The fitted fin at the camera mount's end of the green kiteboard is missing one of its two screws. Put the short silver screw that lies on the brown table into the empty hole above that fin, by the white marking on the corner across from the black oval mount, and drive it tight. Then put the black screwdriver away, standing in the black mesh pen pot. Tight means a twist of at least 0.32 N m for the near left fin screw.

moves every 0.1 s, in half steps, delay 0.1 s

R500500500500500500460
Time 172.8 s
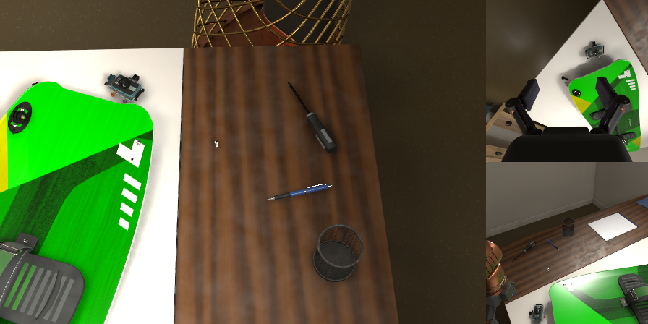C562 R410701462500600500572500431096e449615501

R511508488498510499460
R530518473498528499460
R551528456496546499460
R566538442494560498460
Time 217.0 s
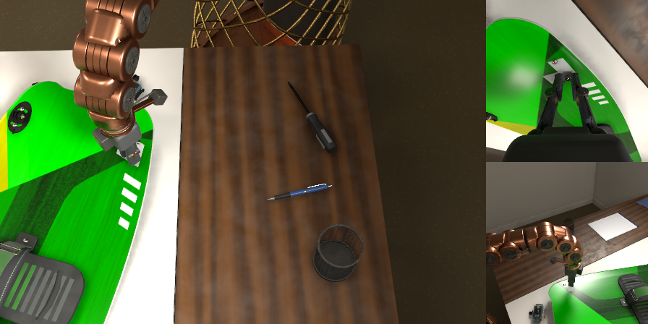C562 R438754386499600502575502434015e455682441

R500500500500388497500
R499500502501388498500
R499502502501388498500
R500500500498388499500
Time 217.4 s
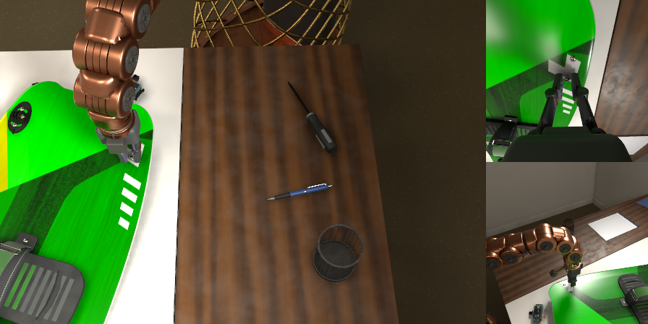C562 R438755386500600501599500510015e455685441

R501500498498388499500
R499500502501386498500
R500500500501386498500
R499500502500388500500
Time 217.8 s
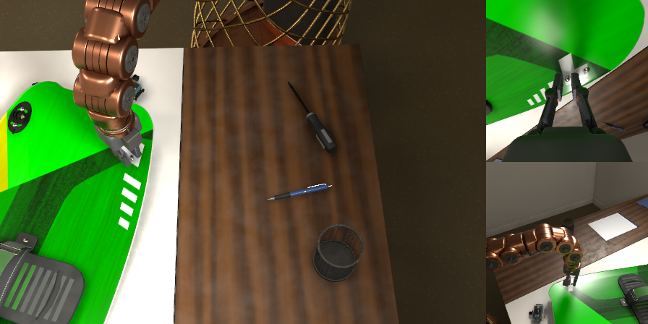C562 R438755386500600501560499580015e455685441

R500500500498388499500
R503500500500388497500
R500500500501388498500
R500500500500388500500
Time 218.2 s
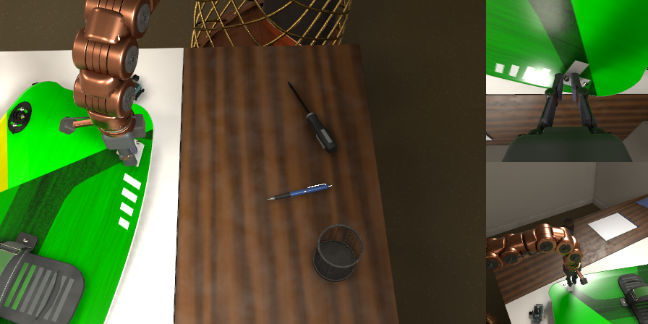C562 R438755386500600501483499599015e454685441

R497500500500398500500
R499498502500436500500
hold
hold
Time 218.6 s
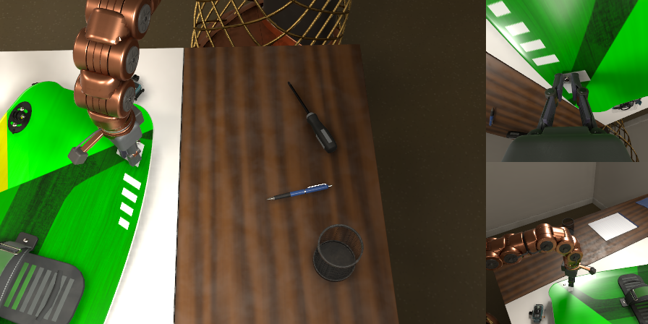C562 R438755386499600501425499566015e455685441

hold
R500502500e501496498
R500502500500500500492e501490498
Re501488498
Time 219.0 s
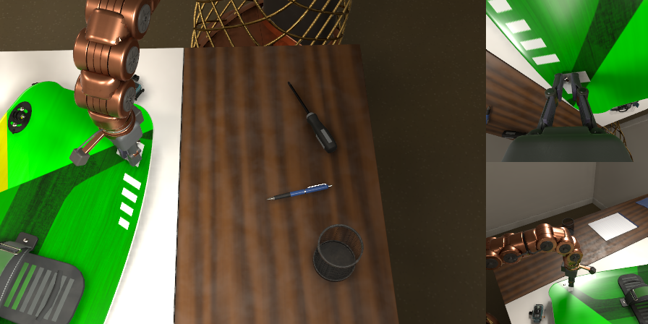C562 R438756386499600501424499565015e455684441

hold
hold
R500504500500508500500
R500506500500548500500
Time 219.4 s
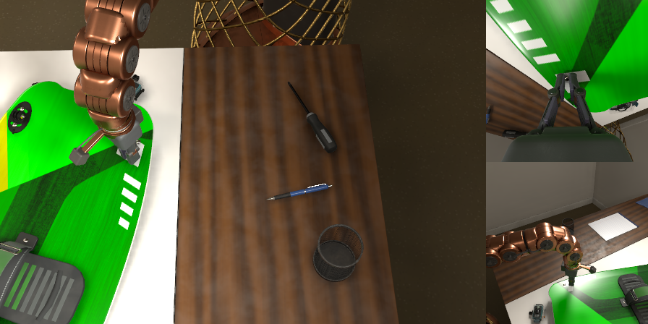C562 R438754386499600501425499566007e455682441

R500506500500592500500
R502506501500614500500
R502504501500618500500
R500502500500618503500
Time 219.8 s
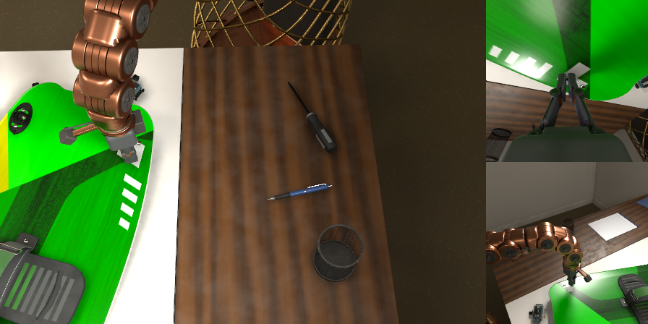C562 R438755386500600501480499598003e456680440

R501502498500618503500
R501502498500618503500e526510492
R501502498499618502500
R501504498500616503500
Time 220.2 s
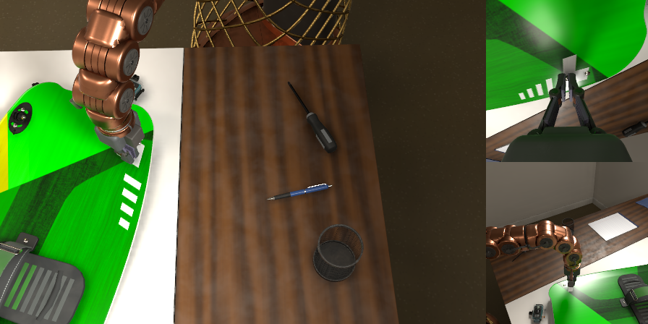C562 R438755386500600501561499580004e459679439

R500504500502594501500e511534496
R500506500500548500500
hold
hold
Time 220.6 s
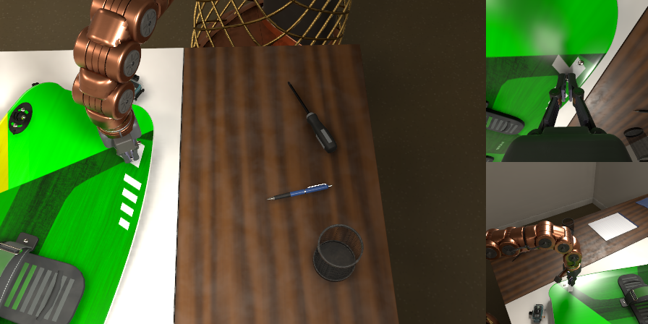C562 R438755387501600501593499538003e462683438

R500500500500500500500
hold
hold
hold
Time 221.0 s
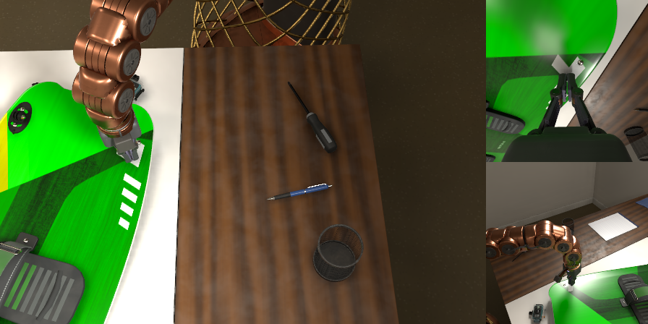C562 R438754387501600501593499538001e462682438

hold
R500504500500500500511
hold
hold
hold
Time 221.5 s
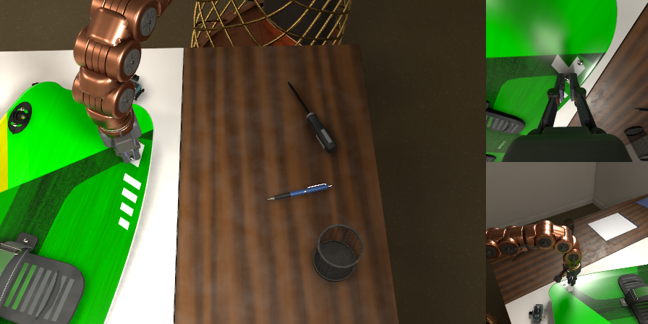C562 R438754387501600501593499537013e462682438

hold
R500498500
R500494500e496486502
R500494500e494482501
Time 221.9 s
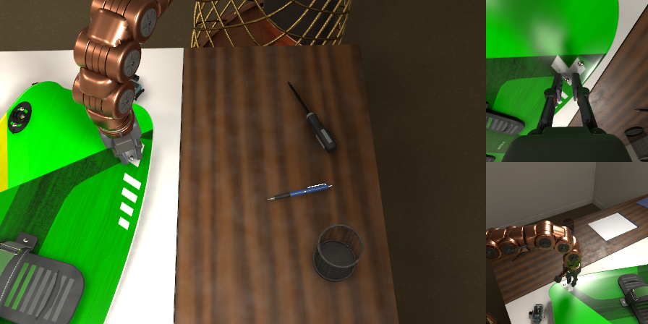C562 R438755387501600501593499538017e462682438

R499496502
hold
hold
hold
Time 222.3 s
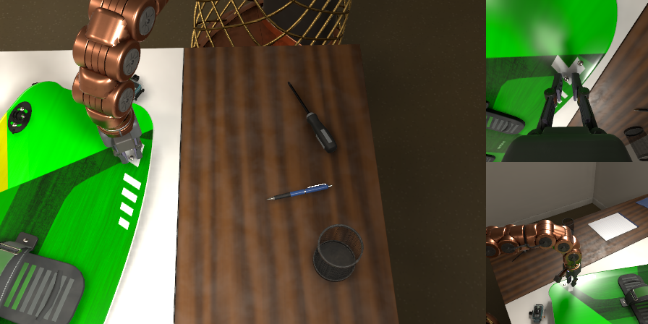C562 R438754387501600501593499538017e461680438

R500498500500454500500
R498500499498408499500
R498500499500390497500
R500502500500390497500
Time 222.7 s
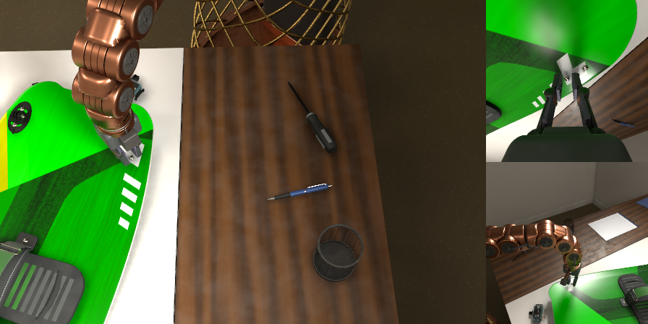C562 R438754386500600501569499572017e460678439

R500504500498388499500
R500502500498388499500e487506508
R500502500498388499500
R501502498500390497500e490524503
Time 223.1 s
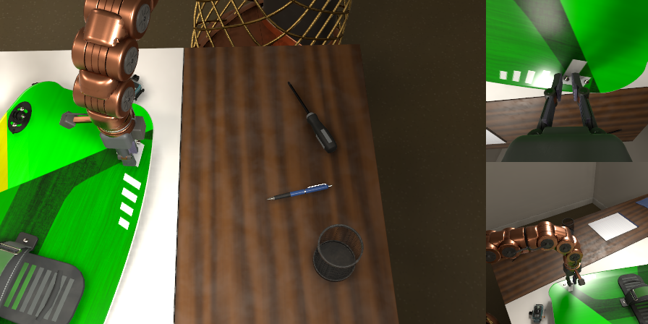C562 R438755386500600501495499600017e456679440

R497500500501394498500e497516498
R500504497500398500500
R498504499498430499500
R498502499498470499500
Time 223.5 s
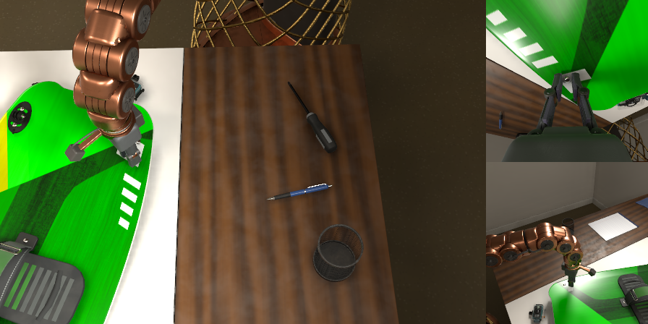C562 R438755386500600501429499570017e455683440

hold
hold
R500500500
R502502501500502500490
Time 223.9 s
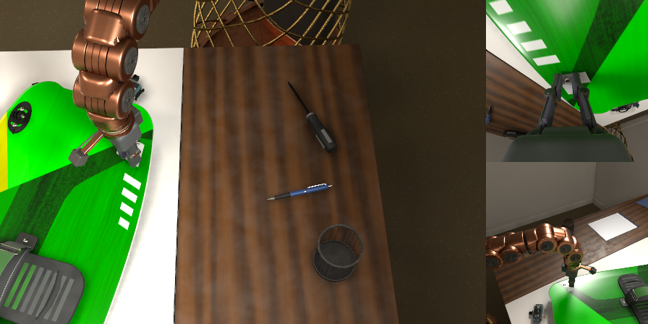C562 R438755386500600501425499566017e455684441

hold
R501500498500500500500e505486494
hold
R500498500500508500500
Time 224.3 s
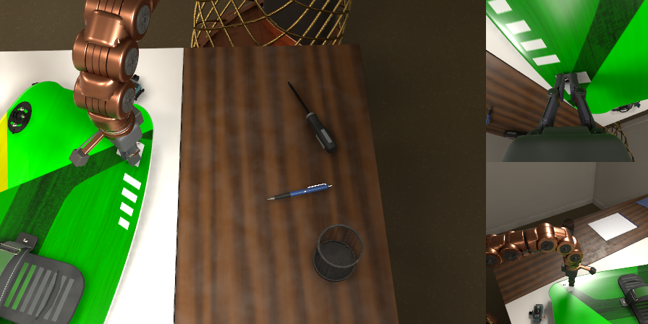C562 R438755386500600501425499566009e455682441

R497500500500548500500
R498500499500590503500
R500498500500612503500
R500500500499618502500
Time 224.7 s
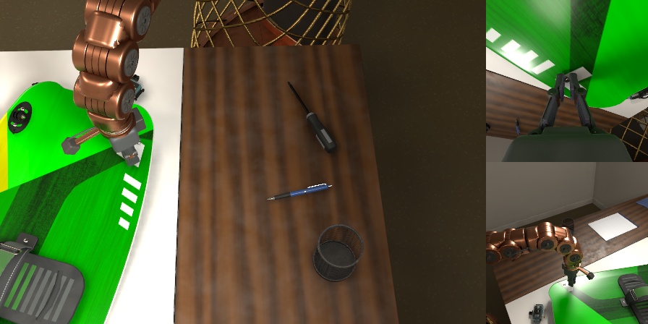C562 R438755386500600501459499591009e456681440

R500500500500620500500
R500500500502618501500e522524491
R500500500500616503500
R500500500500614503500
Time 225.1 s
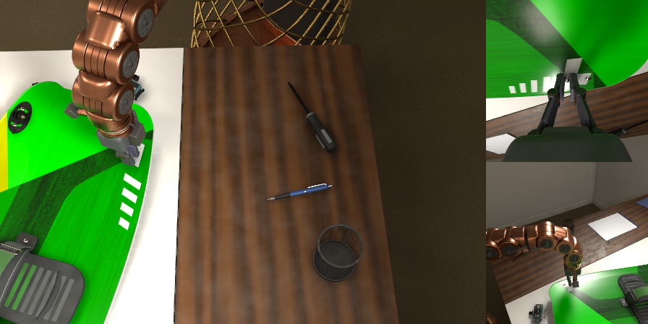C562 R438755386501600501542498591009e460681438

R498500499500612503500
R498500499500612503500
R498500499499612502500
R498500499499612502500
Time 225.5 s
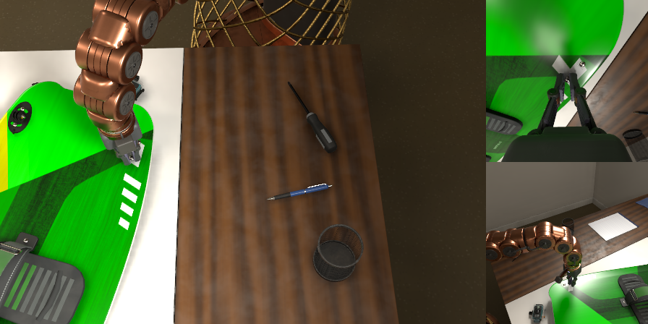C562 R438755386500600501595500531009e462685438

R500500500500612500500
R500500500500612500500
R498500499500612500500
R500500500500612503500
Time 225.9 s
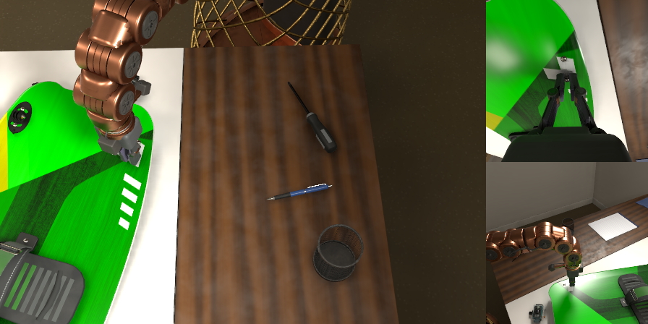C562 R438755386500600501588500452009e462685438

R500500500499614502500
R500500500499614502500
R500500500500612500500
R500500500500612500500
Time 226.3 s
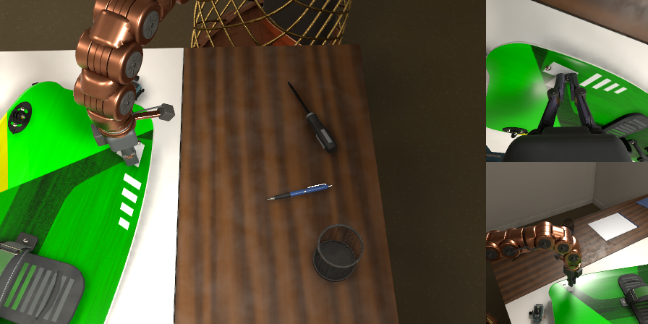C562 R438755386500600501524501403009e462685438

R498500499500612500500
R498500499500612500500
R498500499499612502500e503502500
R500500500500612503500
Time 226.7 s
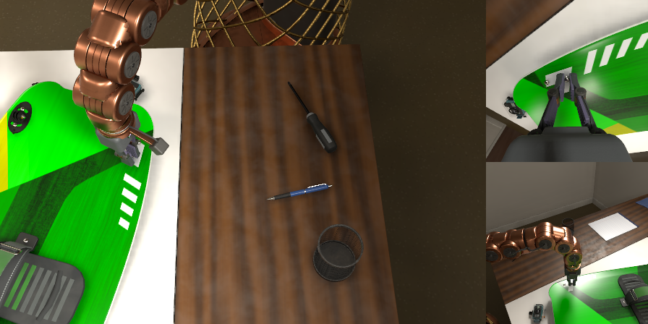C562 R438755386501600501446501416009e461686438

R500500500500612503500
R498500499499612502500
R500500500499606502506
R500500500500568500500
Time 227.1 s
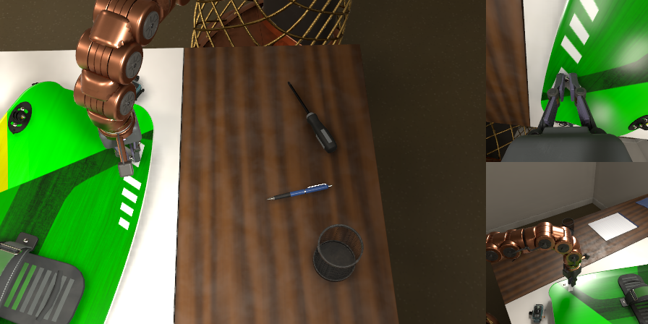C562 R438755386500600501402500481009e462686438

R500500500500526500500
hold
hold
hold
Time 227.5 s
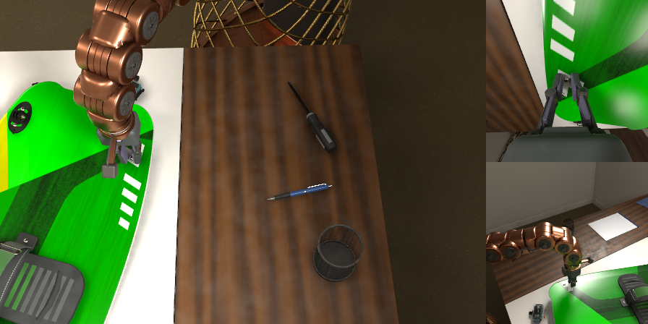C562 R438756386500600501400500501015e462686438

R500498500500454500500
R501496498500408500500
R501496498500390497500e497486498
R500496500500388497500
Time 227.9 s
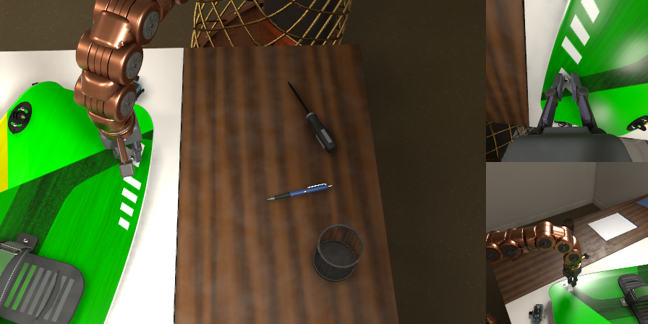C562 R438755386500600501408500460015e462685438

R500498500498386499500
R500498500500384500500
R499500502501382498500
R499498502500382497500
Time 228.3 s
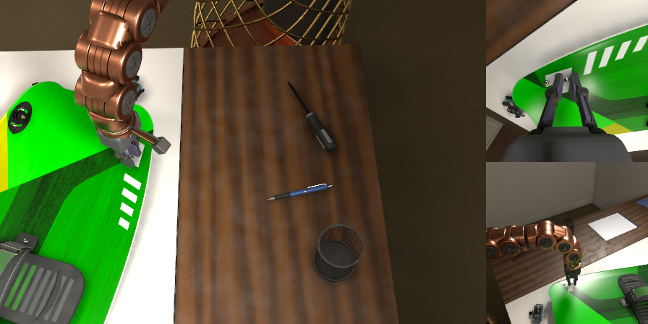C562 R438755386500600501468501405015e460680438

R499498502500382497500
R499498502500382497500
R500502500500384497500
R500500500498386499500
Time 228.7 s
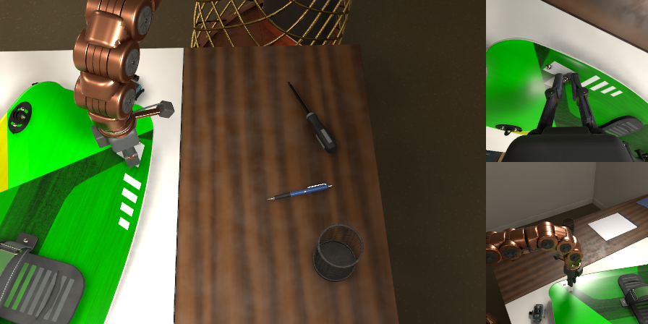C562 R438755386500600501551501414015e456681440

R500502500500388497500
R499502502501388498500
R500502500501388498500
R500500500498388499500
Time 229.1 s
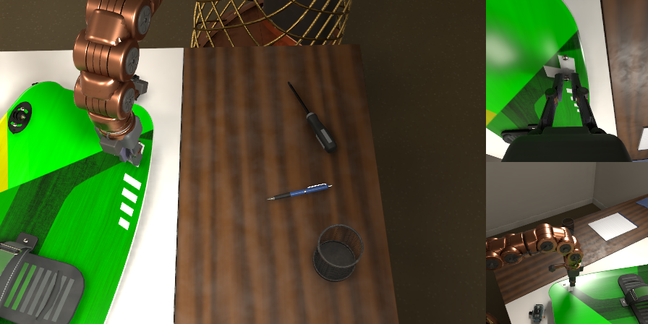C562 R438755386500600501598500478015e455686441

R501502498498388499500
R498498503500388500500
R502500501501388498500
R497498500501388498500
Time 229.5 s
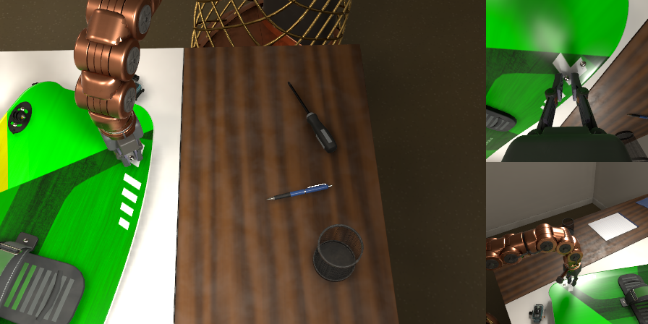C562 R438755386500600501583500556015e455685441

R498500499500388500500
R503500500498388499500
R499500502500388497500
R500498500501388498500
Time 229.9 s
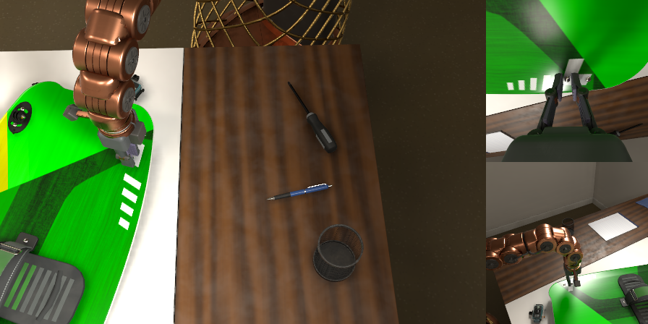C562 R438755386500600501516499599015e455685441

R500500500500388500500
R500500500498388499500
R500500500498394499500
R501500498500432500500
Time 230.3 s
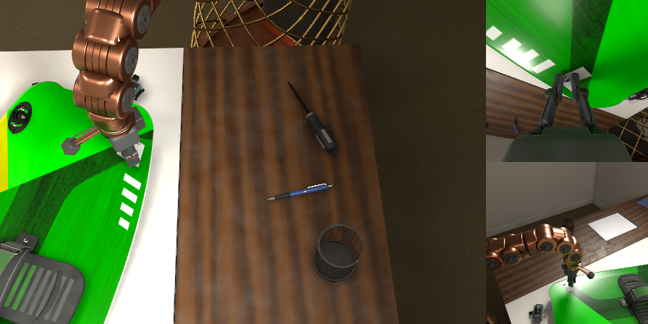C562 R438755386500600501440499580015e455685441

hold
R499500502500496500500
hold
hold
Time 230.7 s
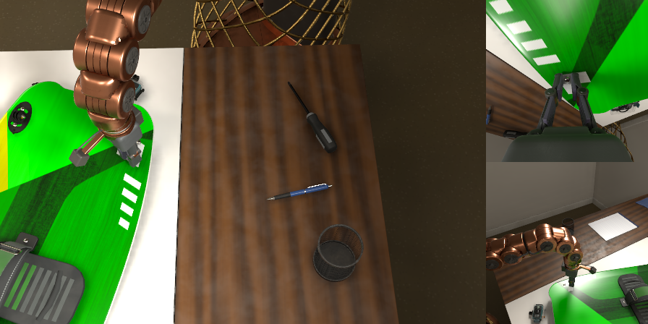C562 R438755386500600501424499565015e455686441

hold
R497502500
R500502500500500500492
R500502500
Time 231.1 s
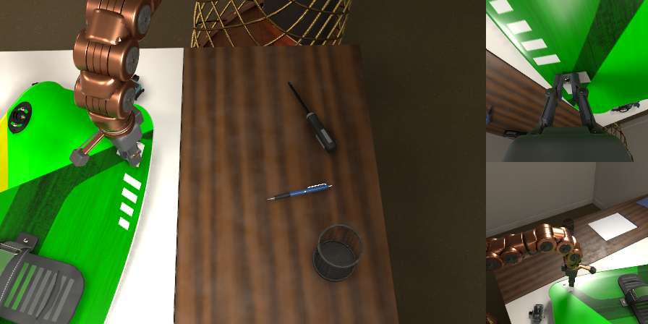C562 R438755386500600501425499566015e455686441

hold
hold
R500500500500508500500e502480497
R500500500500548500500e508470496
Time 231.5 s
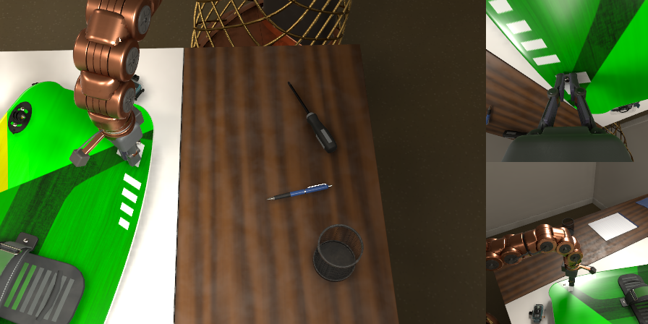C562 R438755386500600501425499566009e455686441

R502500501500592500500
R502500501500614500500
R503500500502618501500
R503500500502618501500
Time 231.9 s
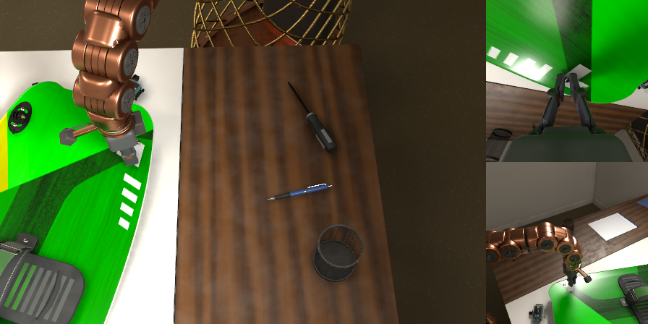C562 R438755386501600501480499598009e456680440

R501500498500618503500
R501500498500618503500e522512491
R501500498500618503500e523526492
R501500498499616502500
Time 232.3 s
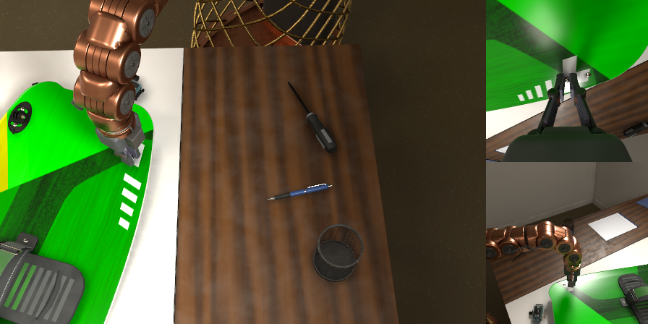C562 R438756386500600501561499579008e460681439

R501500498499614502500
R501500498502612501500
R501498498502612501500
R498500499499612502500
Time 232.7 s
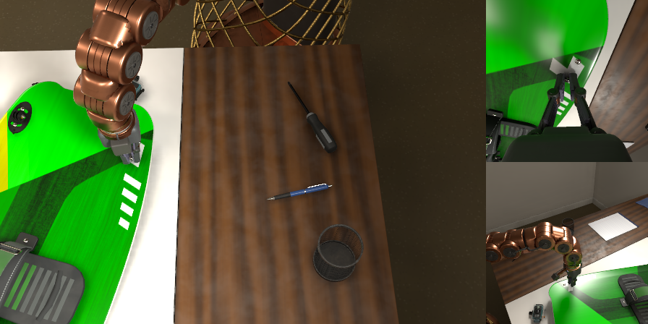C562 R438756386500600502600500509008e462686438

R501500498499612502500
R501500498499612502500
R501500498499612502500
R501500498500612500500
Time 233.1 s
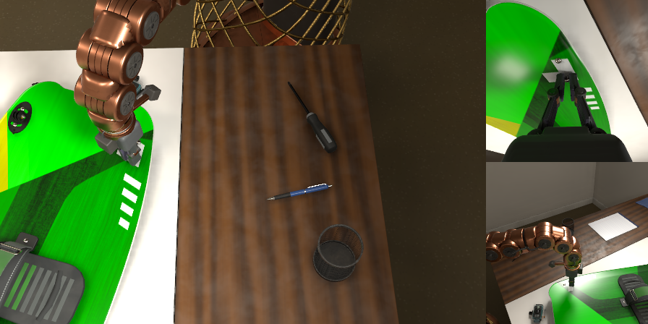C562 R438756386500600501575501433009e462686438

R501500498500612500500
R498500499499612502500
R500500500499612502500
R500498500499612502500
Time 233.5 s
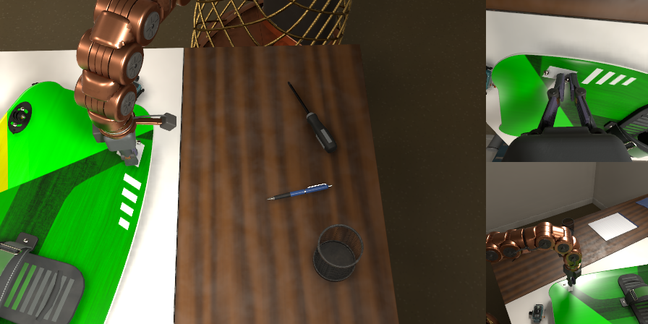C562 R438756386500600501503501400008e462686438

R500498500500612500500
R500500500500612500500
R498500499499614502500
R500498500499614502500
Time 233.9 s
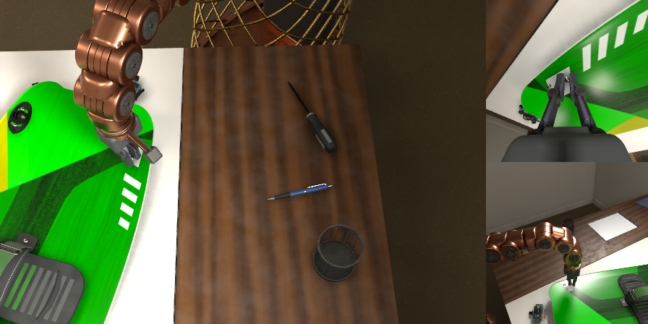C562 R438756386500600501429501429008e462687438

R500498500500612500500
R500498500500602500506
R500500500500562500500
R500500500500522500500
